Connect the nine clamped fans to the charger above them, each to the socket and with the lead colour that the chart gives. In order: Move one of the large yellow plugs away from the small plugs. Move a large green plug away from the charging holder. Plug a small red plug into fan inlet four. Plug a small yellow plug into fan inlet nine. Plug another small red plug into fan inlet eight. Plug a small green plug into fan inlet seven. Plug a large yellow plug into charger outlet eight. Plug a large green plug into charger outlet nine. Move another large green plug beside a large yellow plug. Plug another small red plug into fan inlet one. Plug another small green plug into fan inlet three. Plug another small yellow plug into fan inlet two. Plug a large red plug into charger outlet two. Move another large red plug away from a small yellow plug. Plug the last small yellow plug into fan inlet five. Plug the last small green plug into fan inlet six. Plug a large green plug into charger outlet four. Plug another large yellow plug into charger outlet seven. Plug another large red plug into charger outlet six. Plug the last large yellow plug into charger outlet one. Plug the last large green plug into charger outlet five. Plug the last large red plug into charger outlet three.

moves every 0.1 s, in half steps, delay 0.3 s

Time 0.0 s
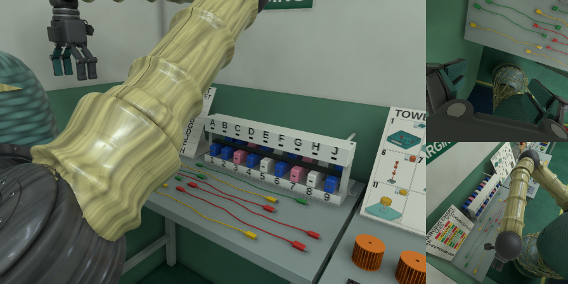C520 R403530455500600501580500440112e512479401

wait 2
R499502503503500501500
R501504509506502501500
R504506514508504502500
R507508519513504502500
R507508524517504501500e508486486
R509508530520506502500e510482482
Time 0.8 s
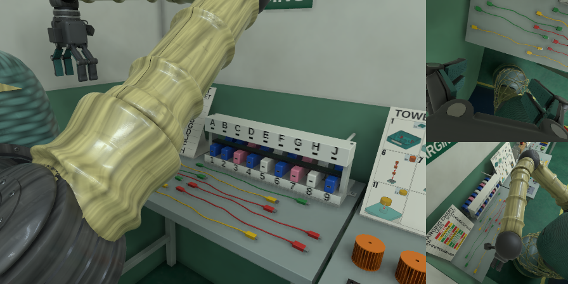C520 R403531457499600503579503439112e512479401

R509508534524506504500e515486482
R512510539526504505500e518488480
R514508541529502505500e519484477
R515504543532502506500e521482473
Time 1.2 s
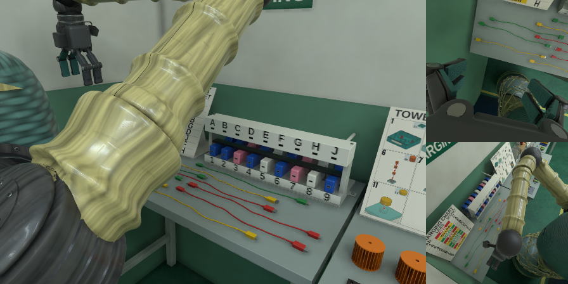C520 R405533462498599516577512437112e514477399

R516500544533500508500e522480470
R517498543536498508500e525482468
R516494542537496510500e526480465
R513490537539492509500e526478463
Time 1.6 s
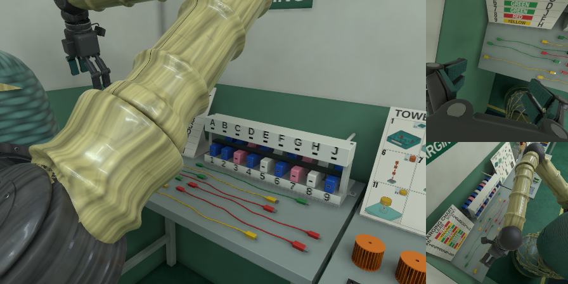C520 R408535472495593537575528440112e517474394

R513486532539488509500e527478460
R509482525538486512500e526478458
R507478519536484516500e527478455
R504474514534480517500e524478455
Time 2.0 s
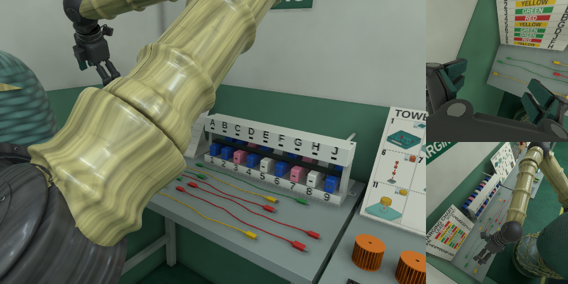C520 R412533481485577563575550457112e523468385

R502470508531480516500e521478454
R499470503528478518500e518478456
R500470500521478520500e516478457
R500472496515476521500e513478459
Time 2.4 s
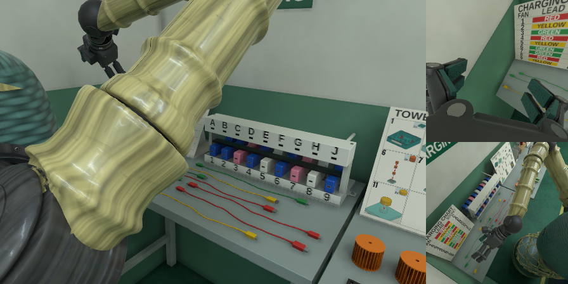C520 R413528484471559575573564478112e527465378

R502474492510476520500e511478460
R505480485503476517500e507480463
R511488479498476513500e507480463
R516500473492476510500e504478465
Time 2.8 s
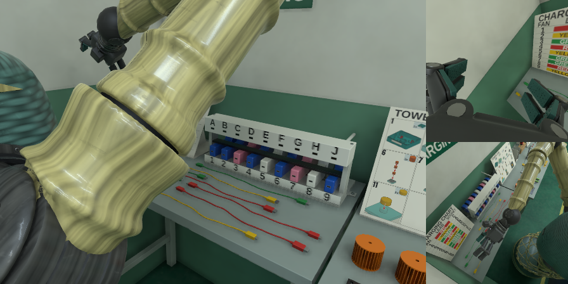C520 R413522483449542575564577501112e530459367

R524510466486476504500e501478464
R534522463480478498500e500478462
R543532459475480494500e499480463
R553538456472484489500e499480463
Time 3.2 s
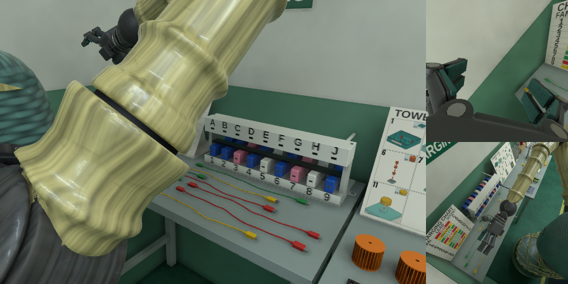C520 R415521479435540565557581508112e531455361

R562542455469488484500e497478464
R573546455467492478500e495478465
R580548455466496476500e493480466
R589548454464500473500e494482468
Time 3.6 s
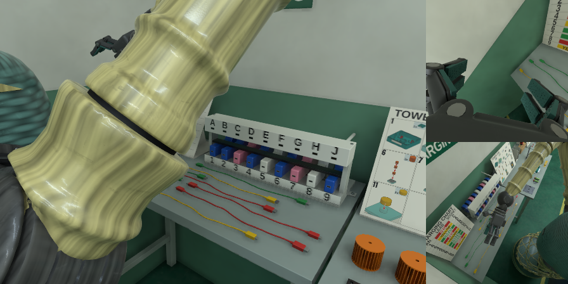C520 R428529468431557545563578499112e532451351

R595544456465504470500e496482470
R601540459468508468500e494484471
R602534460470512467500e492484472
R602528460471514468500e493484474
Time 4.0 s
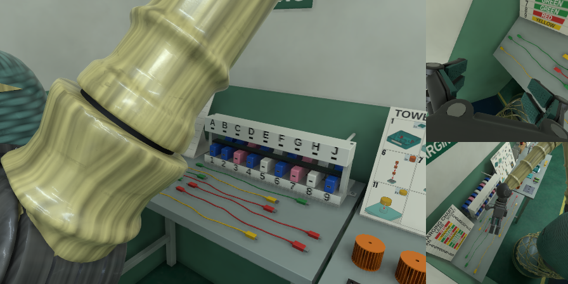C520 R447539458443578528576562481112e533448344

R599522462474516469500e493486476
R597518466478518469500e492488479
R591512468481518469500e493488481
R583508470482516471500e492490484
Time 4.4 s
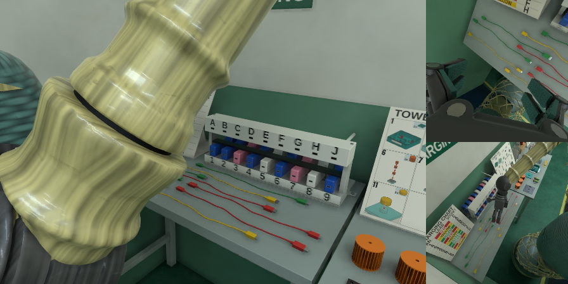C520 R467545450462591517584542464112e533446339

R576504474484516474500e492492486
R568500477488514477500e494492487
R556498480490512480500e494492490
R544498484492512484500e494494494
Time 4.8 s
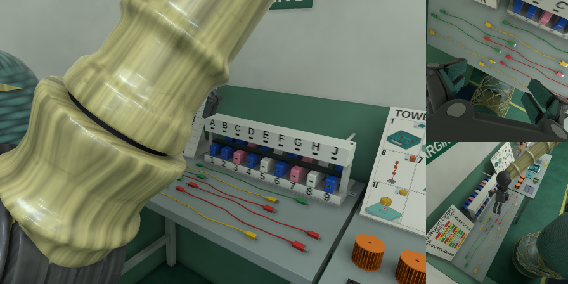C520 R486548443483598507584518449112e533444334

R533498489494510487500e495496496
R522498494496506490500e496496498
R511498495e496498500
hold
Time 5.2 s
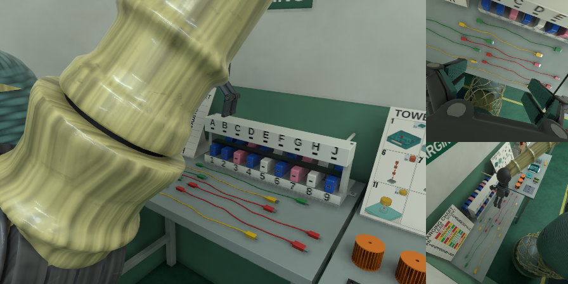C520 R498548438497600501580504440112e532443331

R500500500
hold
hold
R500500500
R503500501 B499500502
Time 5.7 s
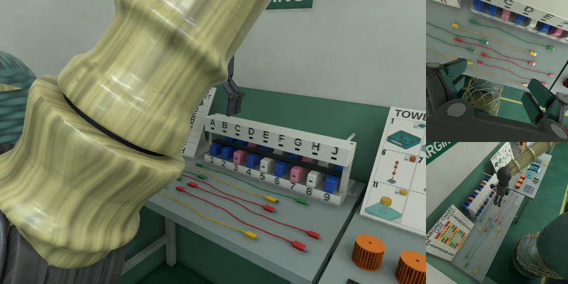C520 R501547437500600500579500439112e532443331

R507500500500502500500 B498500505
R512500500 B496500509
R514500501500502500500 B495500513
R518500499500504500500 B494500516
R524500498499504498500 B493500519
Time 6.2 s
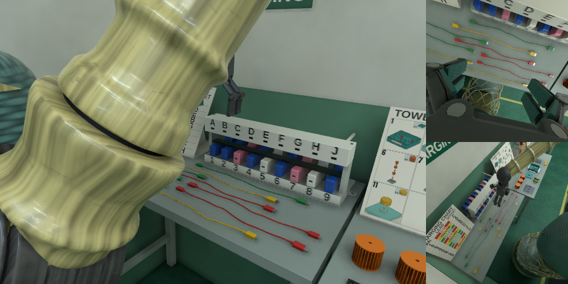C520 R500548438500600500579500439112e532443331

R529498495499506498500 B492500521
R535498492500506500500 B492500521
R540500490500506500500e521508480 B491500521
R541500488500508500500e520508478 B491500521
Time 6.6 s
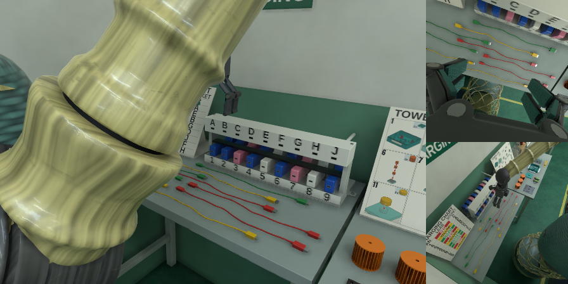C520 R498548440500600500581500441112e531443333

R539500488500508500500e516506479 B492500521
R536500488500508500500e514504478 B493500519
R536500488499508498500e513504479 B494500516
R535500485499506498500e512504477 B495500512
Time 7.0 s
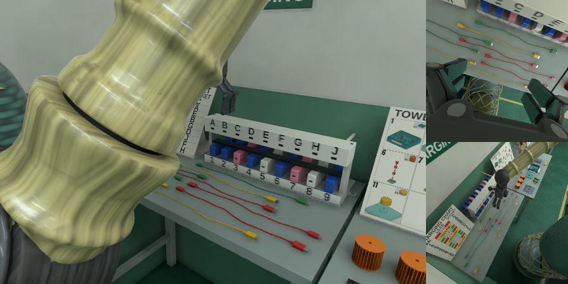C520 R497548441500600500581500442112e532445334

R531500485500506500500 B496500509
R523498486 B498500505
R517500489500504500500
R513500490
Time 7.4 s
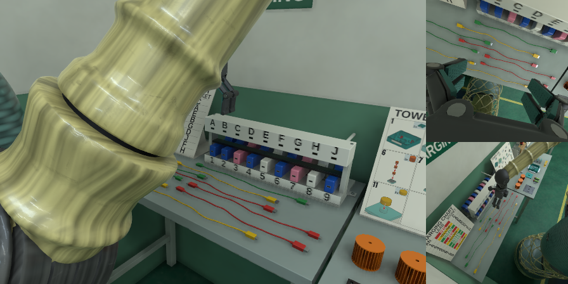C520 R497548440500600500581500441112e533446334

R508500493500502500500
R504498494
hold
hold
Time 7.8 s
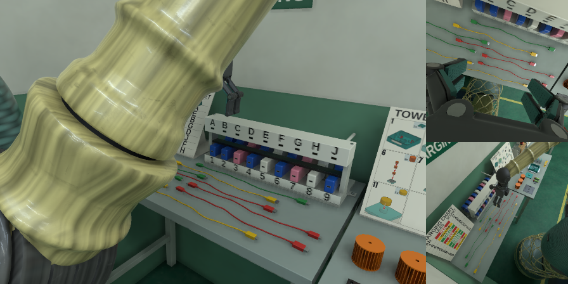C520 R500548438500600500580500440112e534446331

hold
R506508500500510500496
R516520496500522500485
R530538494500538500500
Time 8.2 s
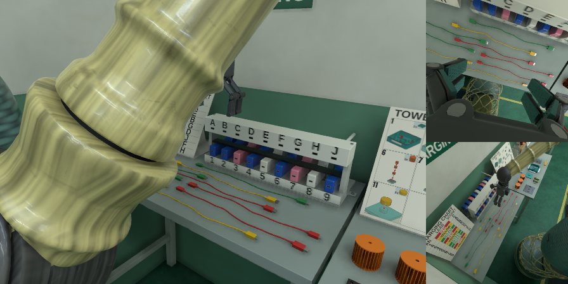C520 R501547437500600500579500439112e534446330

R540550493500552500484e488492507
R548558492499560498500e485492512
R550562491499564498485e481492516
R550564491499566498500e478492522
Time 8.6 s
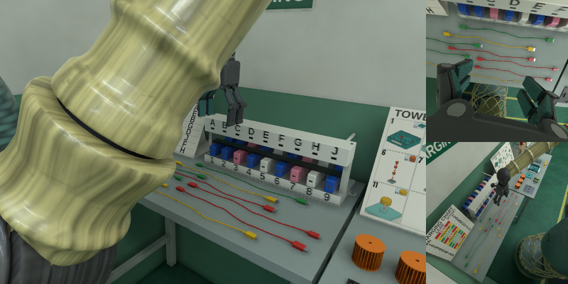C520 R506553436500600500565501424094e533445330

R550562491499566498486
R550562491500564500500
R550562491500564500487e480498536
R550562491499566498500e481500540
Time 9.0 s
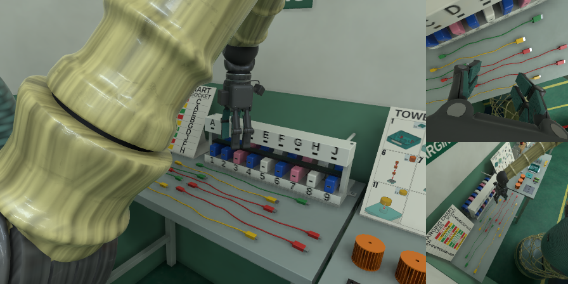C520 R517567434500600500521500402069e529444334

R550562491499566498487
R548562492499564498500
R548562492500560500493
R538562493500548500500e496518545
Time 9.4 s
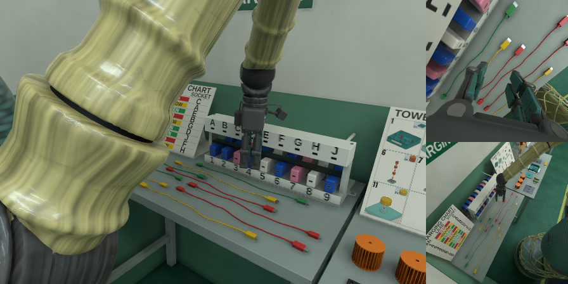C520 R528581432500600499472499404045e525443341

R526558494499534498500e501520540
R514542497499518498500e500516532
R504526499
R500512500
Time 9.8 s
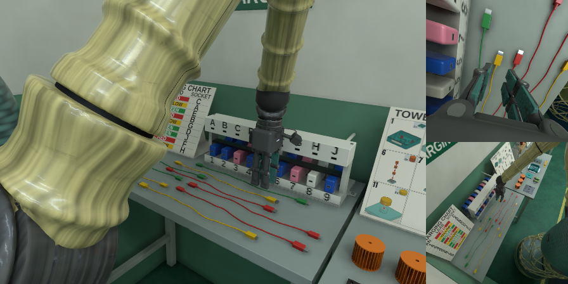C520 R537596430500600499435499424031e523447354

hold
hold
hold
hold
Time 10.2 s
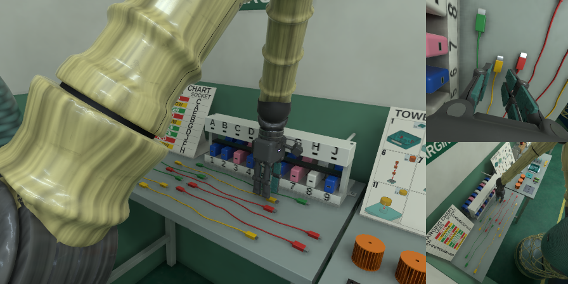C520 R538600430500600499433499426031e523449357

hold
R498508501500494500496
R497516503500488500500
R499522503500490500500
R501522502
R500516500
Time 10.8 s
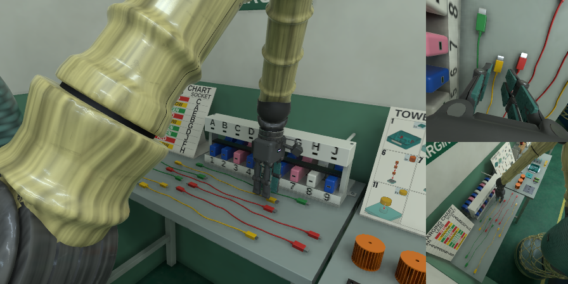C520 R538600430500600499434499425030e524449357

R500510500
hold
hold
R500500500500500500482
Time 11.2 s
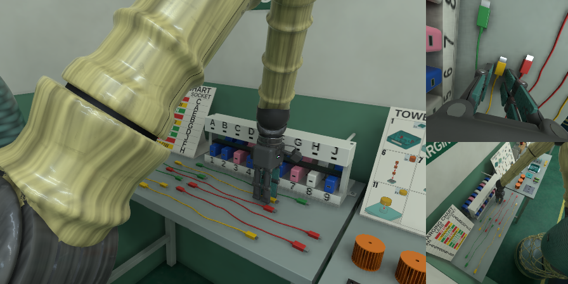C520 R538605431500600499437499422027e525451360

hold
hold
R500498500
hold
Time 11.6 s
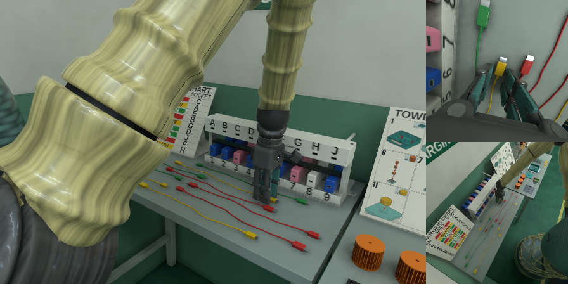C520 R538605431500600499437499422022e525451360

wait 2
R498488501
R496476500
R483464496500502500500e490480476
R465460493
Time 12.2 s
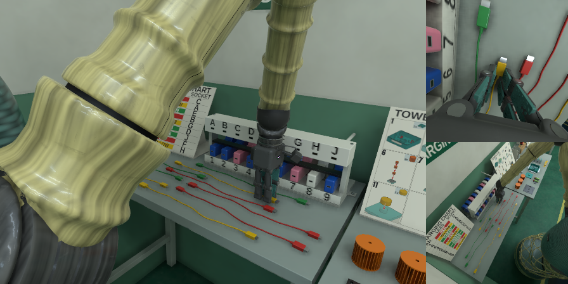C520 R538605431500600499437499422015e525451360

R436470485500504500500
R410482480500506500500
R393492476500508500500e432466508
R388498473498508501500e433470511
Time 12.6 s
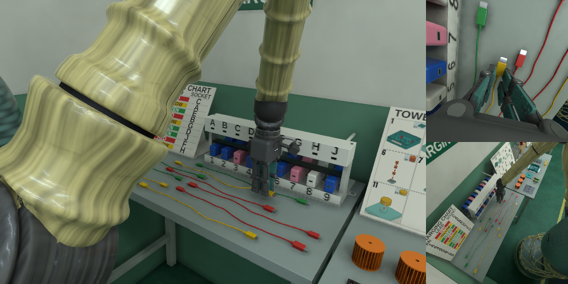C520 R534598430500600499437500423015e522447356

R388500473498508501500e430474513
R389500475501508502500
R388500473501508502500
R393502474499506503500
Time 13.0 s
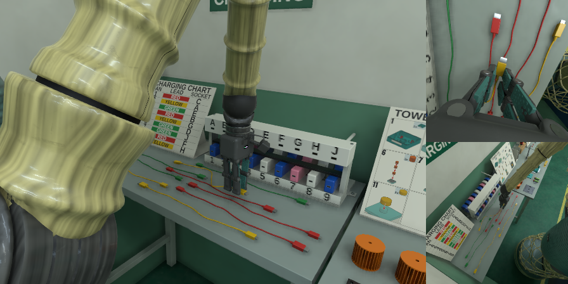C520 R513596425501600499433500426015e507439357

R412510479499506503500
R437518487
R465528493501502502500e483510528
R487534499e498516533
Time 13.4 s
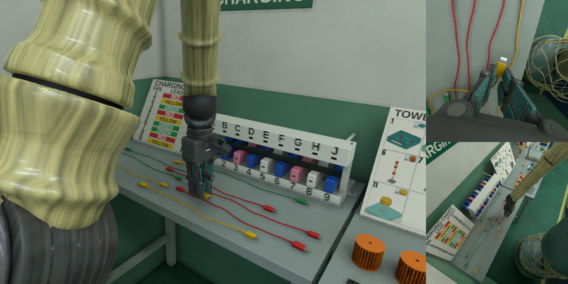C520 R490596420501600499429500430015e489434360

R498528501e502516527
R500518500e500512517
R499508498e499506507
Re499502503
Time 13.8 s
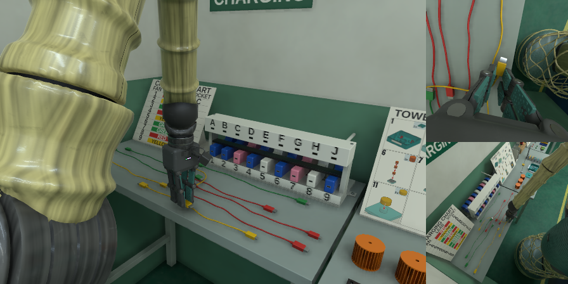C520 R481602418501600499427500432015e483436366

hold
hold
hold
hold
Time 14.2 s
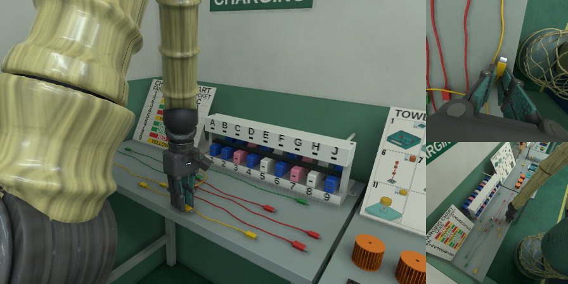C520 R481604418500600499427500432015e483437368

hold
R498502501500500500515
hold
hold
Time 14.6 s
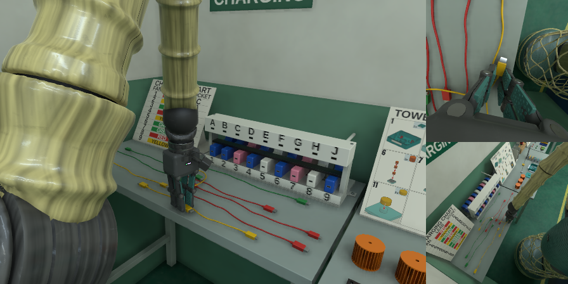C520 R481604418500600499427500432015e483437368

hold
R500500500
R502494499
R504484500
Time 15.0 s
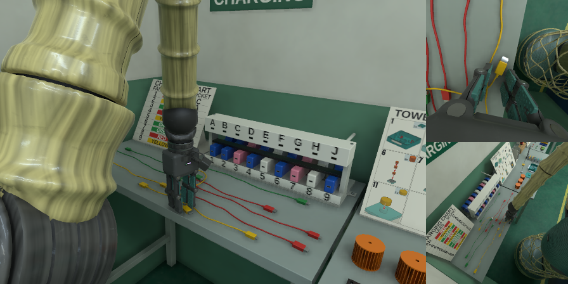C520 R480604418501600499427500432030e483437369

R519474505
R542470507499498498500
R574476512501496497500e548496470
R601484516503496497500e565506474
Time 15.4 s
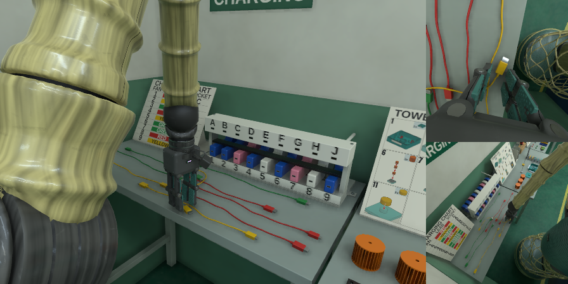C520 R481602418500600500427500432030e483436367

R618490520503496497500e570512476
R622492520503496497500e569516479
R621494518502496495500e565518480
R621494518502496495500e564520481
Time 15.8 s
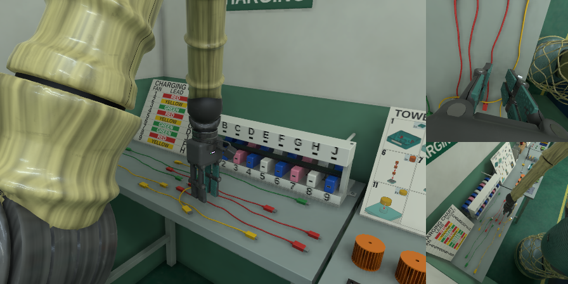C520 R502597421502600501429502429030e497436359

R622492520504494494500e563522479
R622492520504494494500e563522479
R619494517504496494500e562526482
R614498515502496495500
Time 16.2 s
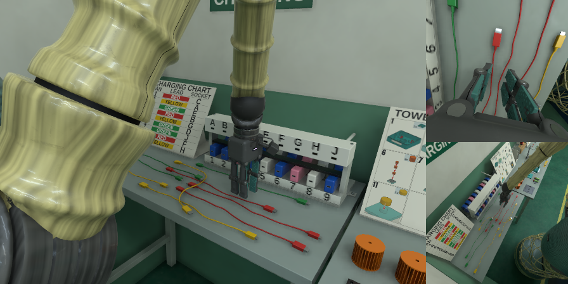C520 R525596425504600503431505427030e509440355

R591508511503496497500
R563520507503498497500
R537524507
R516522509
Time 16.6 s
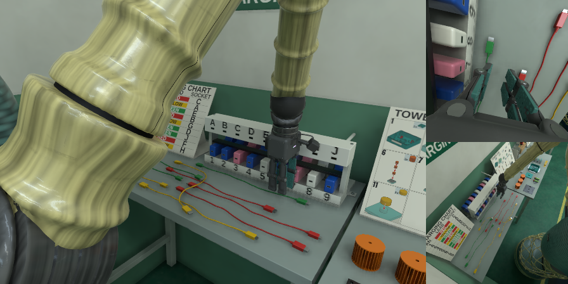C520 R550595428506600505434508425030e524446350

R505514507
hold
hold
hold
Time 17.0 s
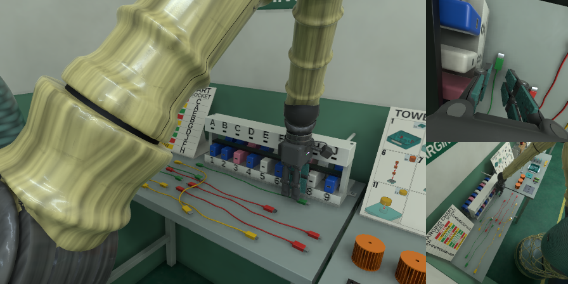C520 R558600429507600506435509425030e530450351

hold
hold
hold
hold
R498498501
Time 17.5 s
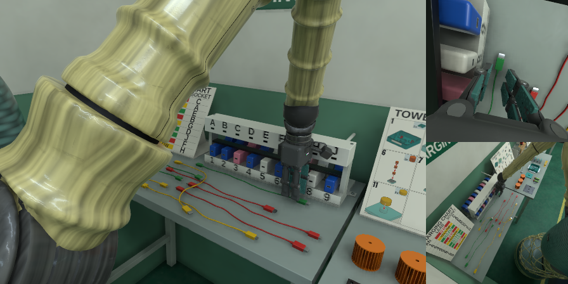C520 R557600429507600506435510425030e529450352

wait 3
R504506499497492503492
R507514497495486504500
R507520497497488503500
R503518501e518516502
R499512503e509510505
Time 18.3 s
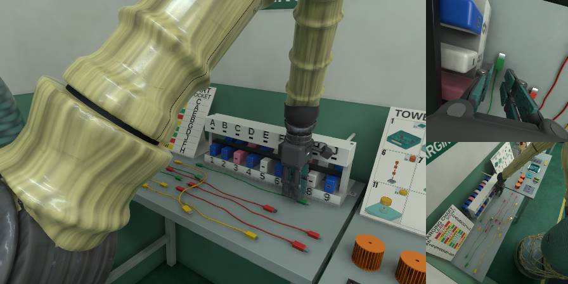C520 R558601429506600505438508422022e531451352

R498508501e502504506
Re501502504
R500502500
hold
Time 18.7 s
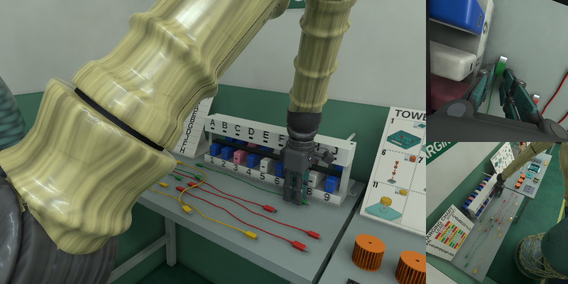C520 R559604429504600505440506420022e535455352

hold
R496502495493500505497
R492500490488500509500
R494500491491500506486
hold
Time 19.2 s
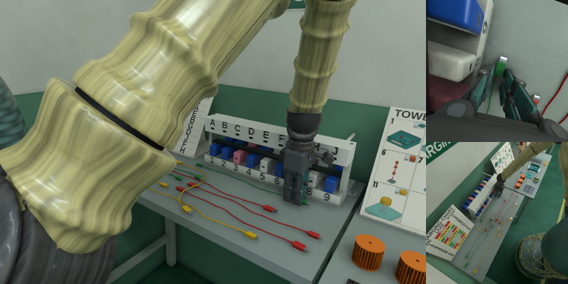C520 R558605429504600504440506420022e535455352

hold
hold
hold
hold
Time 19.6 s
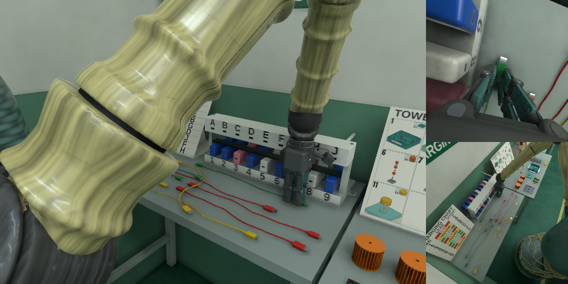C520 R558605428501600499440500420015e536456352

hold
R496488495
R490476491
R482464488500502500500
R471460486500504500500e480472471
